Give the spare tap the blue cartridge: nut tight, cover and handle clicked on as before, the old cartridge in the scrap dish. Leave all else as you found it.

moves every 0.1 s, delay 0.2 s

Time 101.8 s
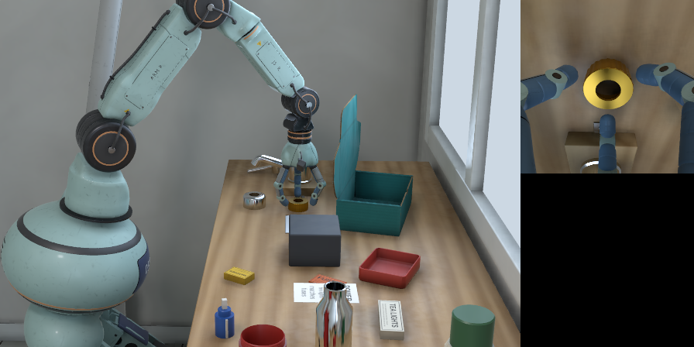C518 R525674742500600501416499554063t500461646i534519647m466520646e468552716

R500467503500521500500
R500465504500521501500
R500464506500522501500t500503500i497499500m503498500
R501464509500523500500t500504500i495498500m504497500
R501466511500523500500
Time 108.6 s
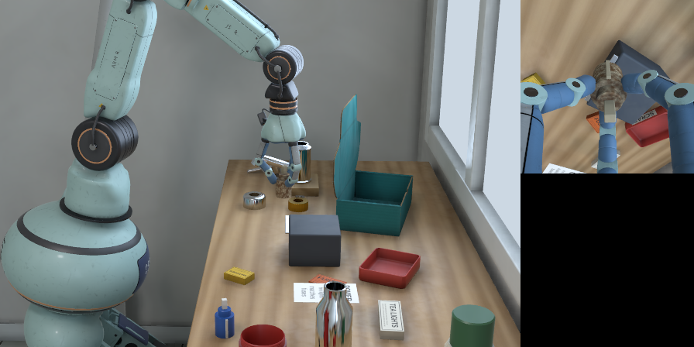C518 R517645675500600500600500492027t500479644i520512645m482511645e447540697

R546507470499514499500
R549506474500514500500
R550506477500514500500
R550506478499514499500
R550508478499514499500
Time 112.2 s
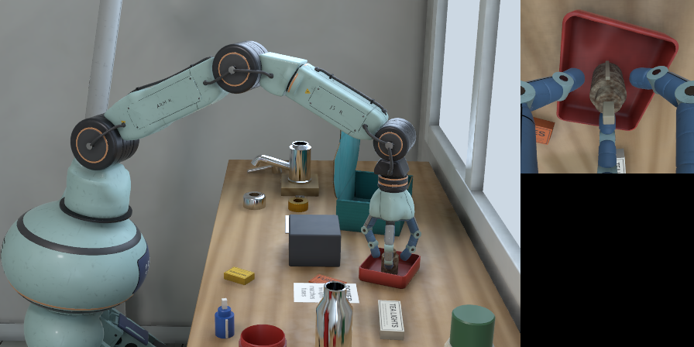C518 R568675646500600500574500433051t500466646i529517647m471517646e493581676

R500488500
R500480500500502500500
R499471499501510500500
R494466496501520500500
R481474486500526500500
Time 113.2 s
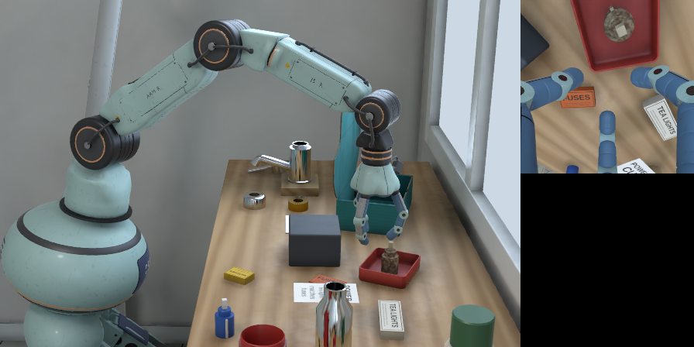C518 R554659635500600500527500404052t500466646i529517646m471517646e480566673

R459501468500535501500
R460501469500535501500
R460501469500535500500
R459501469500535500500
R459500469500535500500
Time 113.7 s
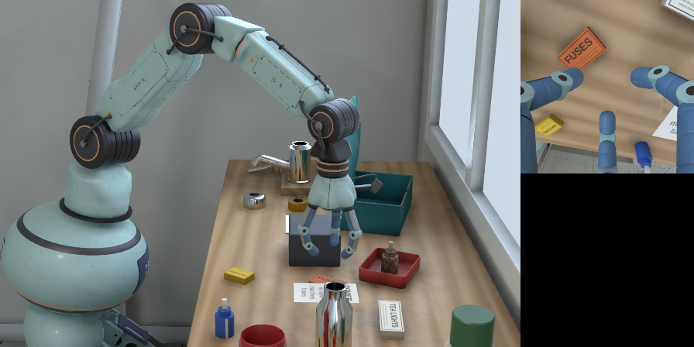C518 R529660616500600500456500410052t500466646i529517646m471517646e470559668

R459501469500535501500
R459501469500535501500
R459501469500534500500
R459501469500533500500
R460501470500532501500
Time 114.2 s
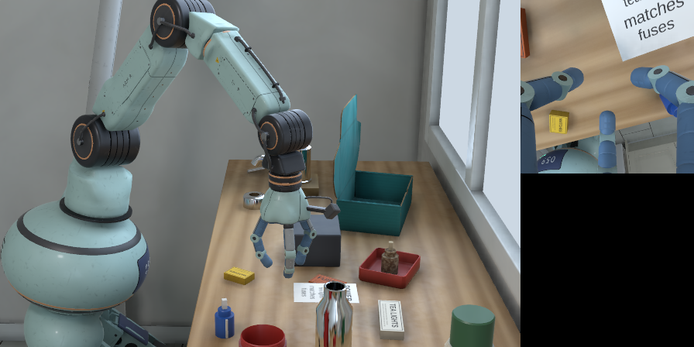C518 R508660601500600500412501452052t500466646i529517646m471517646e461556661

R463501472500531501500
R468501475500530500500
R474501481500529500500
R481500486500527501500
R490500492499517501500
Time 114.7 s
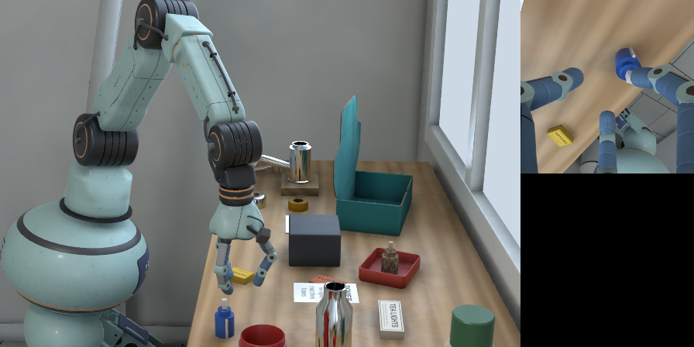C518 R488660586501600501401501510052t500466646i529517646m471517646e455557654

hold
hold
hold
R501510503
R502520505501499500500
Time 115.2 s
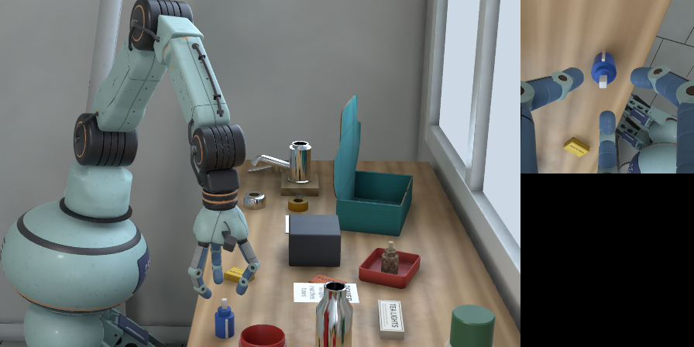C518 R484660583500600500405500531052t500466646i529517646m471517646e454557653

R503525505
R502525503
R501520501
R500513501
R500508500
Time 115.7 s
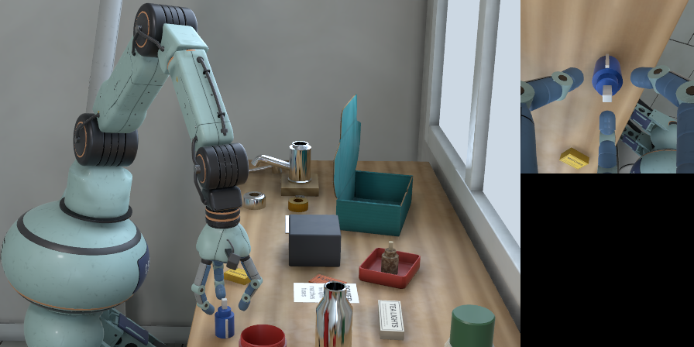C518 R485671585500600501405500530052t500466646i529517646m471517646e457561650

R500505500t500505500i495498500m505497500
R500503500t500511500i490494500m510494500
R500502500t500511500i490494500m510494500
Rt500503500i498499500m501499500
Rt500510496i486492494m514492494
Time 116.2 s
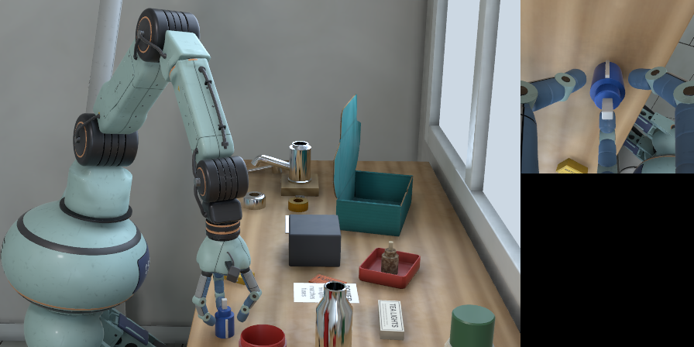C518 R485675585500600501405500530038t500474646i523513647m477514647e457562649

Rt500525486i469482478m532482478
Rt500537475i457475461m543475460
Rt500538474i457475458m543475458
R500498500t500537475
R500495500t500536475
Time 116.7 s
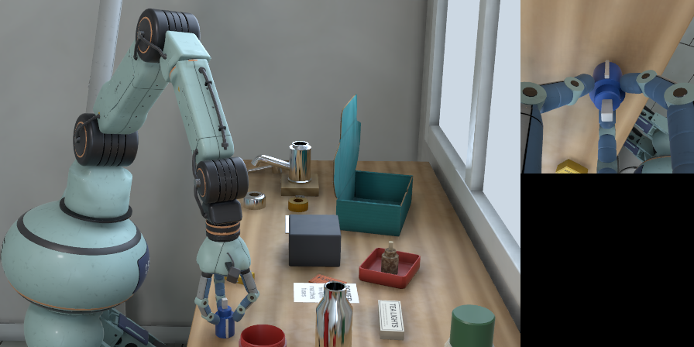C518 R485675585500600501405500530028t500479645i519511645m482511645e457562649

R501488502499496500500
R502481506499490500500
R504479519500481500500
R507481533501474500500
R510484543500471500500
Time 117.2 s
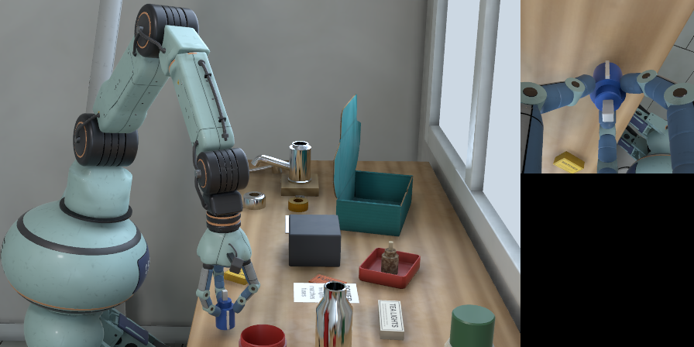C518 R486669587500600500402500519027t500479644i519511645m482511645e456557654

R511487550500471501500
R512490552500470501500
R512492552501470500500
R512492552501469500500
R512492552500468500500
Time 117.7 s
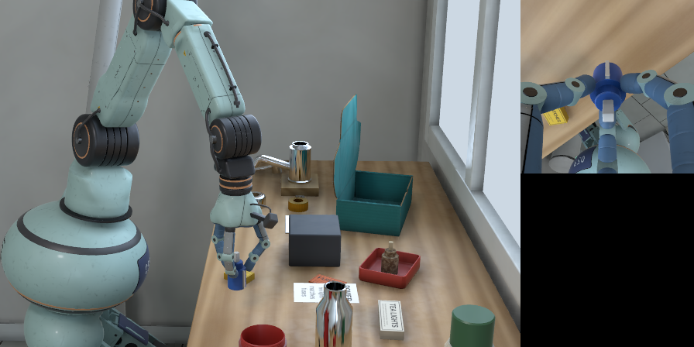C518 R492662612500600499407500464027t500479644i519511645m482511645e454547673

R512492553500467500500
R512492553501467500500
R512491553501467501500
R512491552501467501500
R512492552501466500500
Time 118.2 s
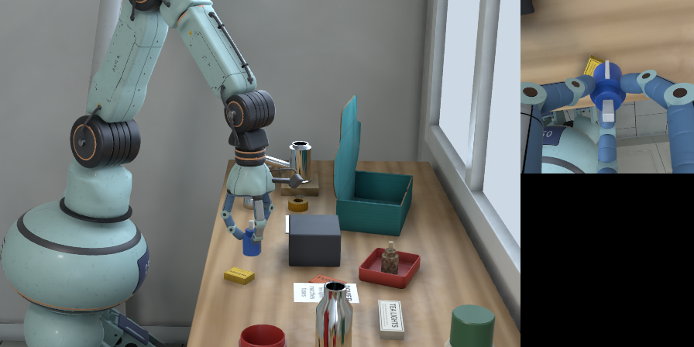C518 R498657641500600499445499416027t500479644i519511645m482511645e447541690

R513492553501465500500
R513492553501465500500
R512492553501464500500
R512492553501464500500
R512491553501464500500
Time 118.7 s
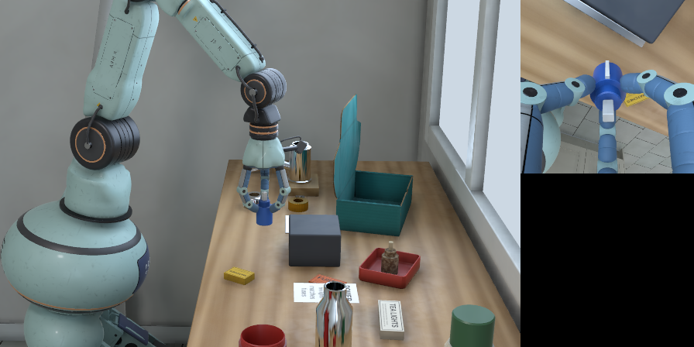C518 R504653670500600499508499400027t500479644i519511645m482511645e440538699

R512492552501464500500
R513492553501464500500
R513492553501465500500
R513492553501465500500
R512492553501466500500
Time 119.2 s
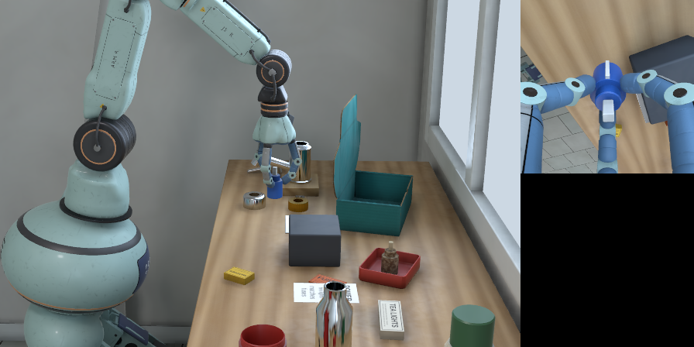C518 R510648699500600499570499429027t500479644i519511645m482511645e439537702

R512492553501466500500
R513492554501466500500
R513492553501467500500
R512492553501467500500
R512492553501468500500
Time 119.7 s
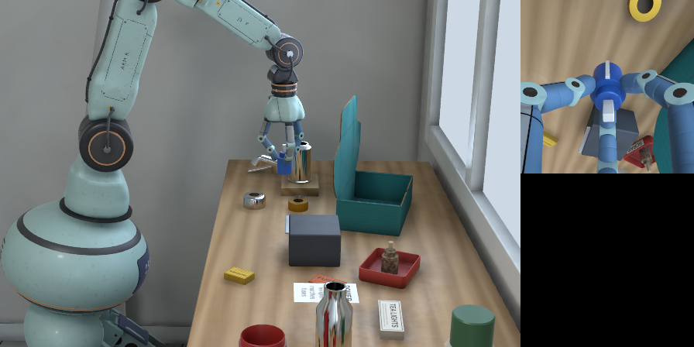C518 R517644727500600499599500487027t500479644i519511645m482511645e445539706

R512492553500469500500
R512492552500469500500
R512493552501470500500
R511494551501471500500
R510496547501471500500
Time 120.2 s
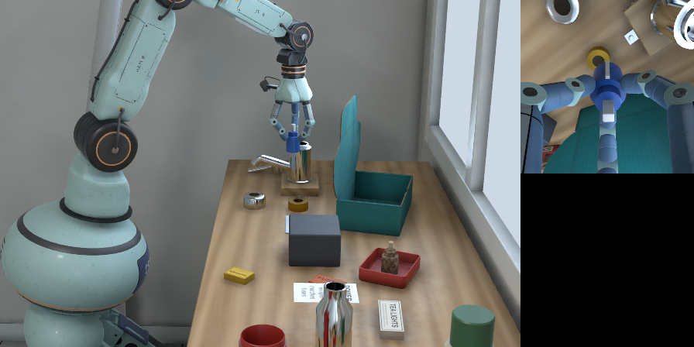C518 R523639756500600499589500546027t500479644i519511645m482511645e456545716

R509499540501472500500
R507505530501477500500
R504508520500484499500
R502506510500491499500t500535476i456476458
hold
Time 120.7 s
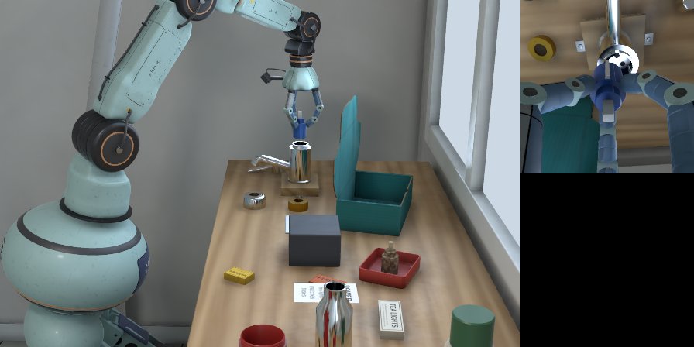C518 R528640778500600500556500583027t500479644i519511645m482511645e463552727

hold
hold
R500504499501502500500
R499508499501503500500
R500507499
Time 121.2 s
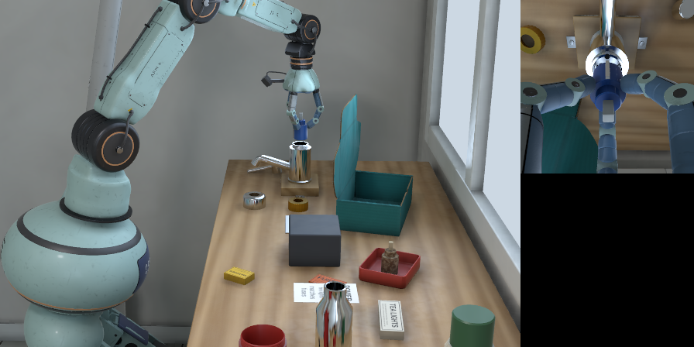C518 R528641780500600500552500585027t500479644i519511645m481511645e464552727

R500505500501501499500
R500505500
R500505500500500500500
R500506500
R500508500
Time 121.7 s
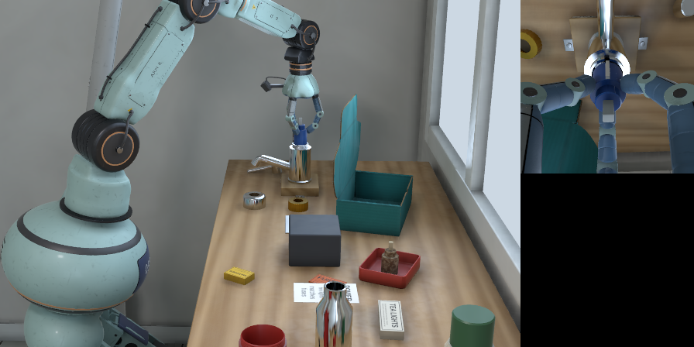C518 R528644779501600501554498584027t500479644i519511645m481511645e464552727

R500509500
R500511500
R500511500
R500511500
R500510500
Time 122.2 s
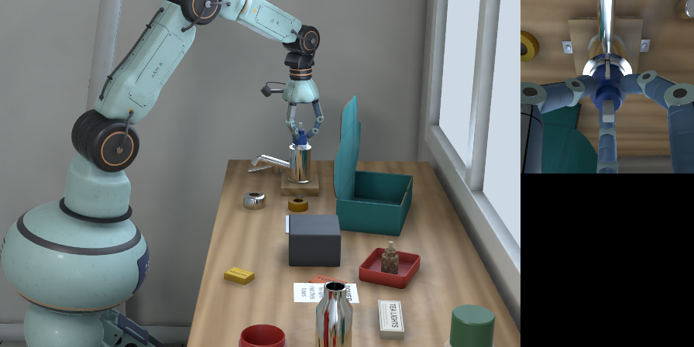C518 R528648779501600501554498584027t500479644i519512645m481511645e465553728

R500508500
R500505500
hold
Rt500534477i457474457
hold
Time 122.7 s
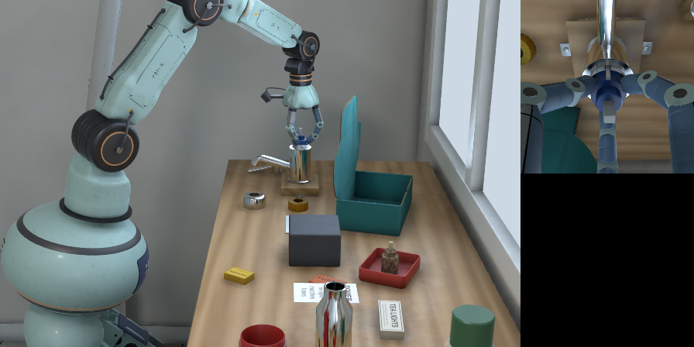C518 R528651779501600501554498584028t500479644i520512645m481512645e466554728

Rt500527485i464478471m536480472
R500502500t500510496i486492493m514492493
R500500500t500499500i500501500m499500500
Rt500497500i502501500m498501500
Rt500496500i503502500m497502500
Rt500489501i509505500m491505500
Rt500489502i510505501m489506501
Rt500493502i507503501m493504501
R500498500t500497501i502501501m497501501
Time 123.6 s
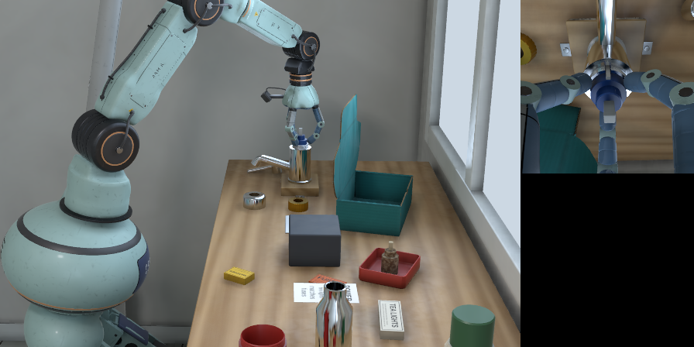C518 R528651779501600501554499584044t500470645i526516646m475515646e466554728

R500497500t500498500i501501500m499500500
R500491500t500494500i505503500m495502500
R500483500t500494500
R499476499500498500500m496502500
R499471496500494500500
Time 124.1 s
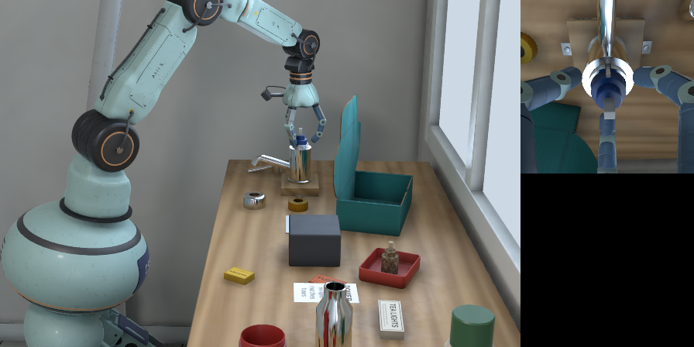C518 R528648779501600501554498584060t500462647i533519647m467519647e465553727

R499472487499490500500
R499478474499487500500
R498486465500485500500
R497495461500485500500
R497504461499484500500
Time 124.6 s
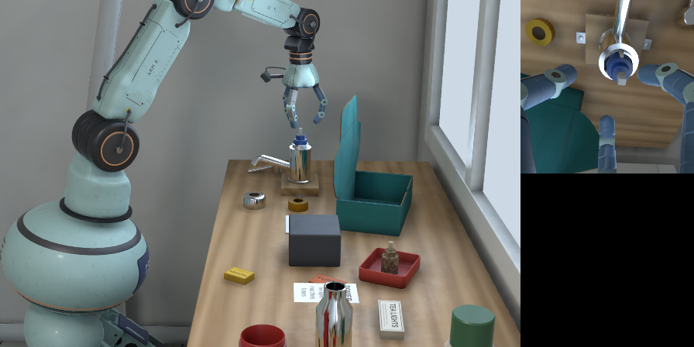C518 R528634771501600501539499592066t500459647i535521647m465520647e459547720

R497511462499484500500
R498519465499484500500
R498526469499483500500
R499532476499482500500
R499536482499483500500
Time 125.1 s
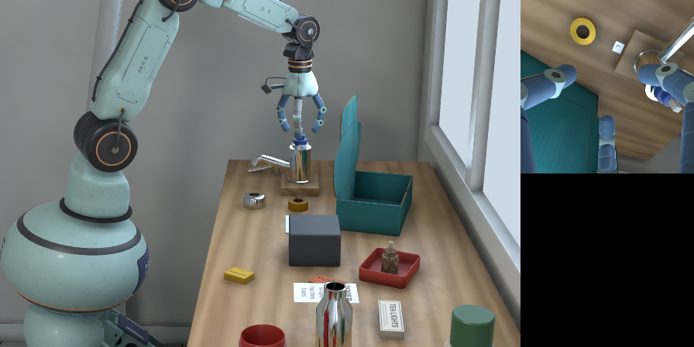C518 R526640751501600501509499600066t500459647i535521647m465520647e455544712

R499538487499483500500
R499538491499484500500
R500535495499484500500
R500531497500485500500
R500525498500486500500
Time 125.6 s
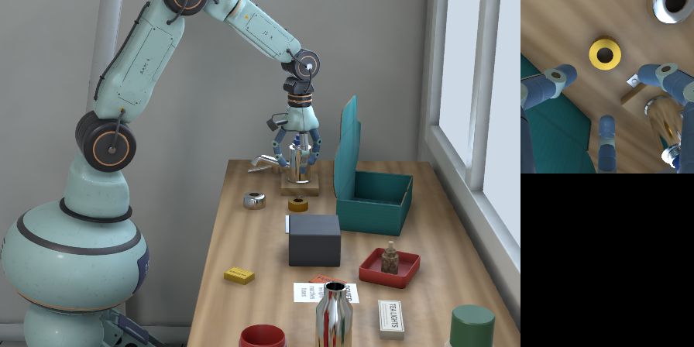C518 R525660742500600500477500597066t500459647i535521647m465520647e462548714

R500520499500486500500
R500513500500490500500
R500505500500496499500
hold
R499500500500500500500
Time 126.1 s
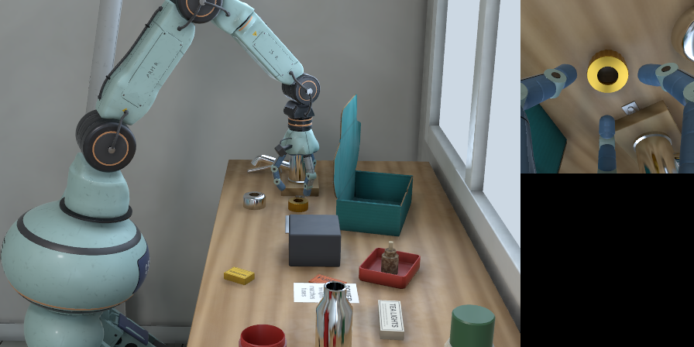C518 R525671742499600500455499589066t500459647i535521647m465520647e466551715

R500500500
R500507500
R500519500
R500523499499499500500
R500519499
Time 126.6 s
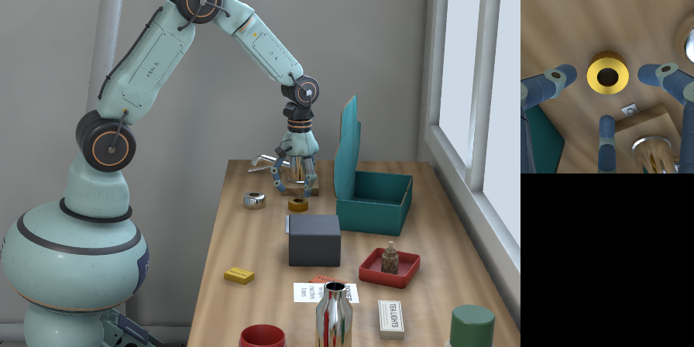C518 R525675742499600500455499589066t500459647i535521647m465520647e468552716

R500513500
R500507500t500501500i499499500m501500500
R500504500t500512500i490494500m510494500
R500503500
Rt500510500i490494500m510494500
